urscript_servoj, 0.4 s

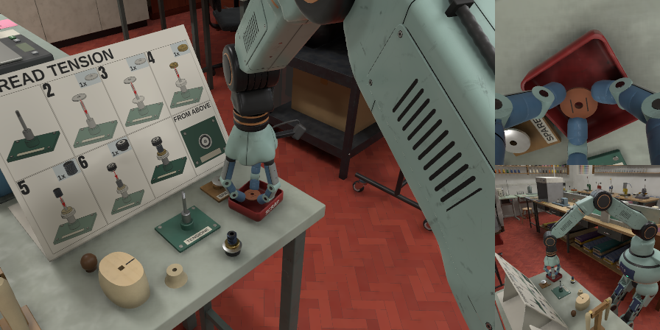R joints 11 46 79 2 48 -151, 572 -118 25, 0 0 -100, -75 66 -1, 26, tips 0 -20 146, 19 11 146, -19 11 146. Torso joints 286. Base. Camera 35 195 527, 71 -40 -58, -50 -87 -1
servoj([0.1955, 0.7981, 1.3771, 0.0277, 0.8380, -2.6373])
rq_move(208)
set_thumb([0.000, -0.020, 0.146])
set_index([0.019, 0.011, 0.146])
set_middle([-0.019, 0.011, 0.146])
set_torso([0.286])
set_base([0.000, 0.000, 0.0000])

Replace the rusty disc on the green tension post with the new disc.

servoj([0.1954, 0.7984, 1.3788, 0.0277, 0.8348, -2.6384])
rq_move(193)
set_thumb([0.000, -0.024, 0.146])
set_index([0.022, 0.013, 0.147])
set_middle([-0.022, 0.012, 0.146])
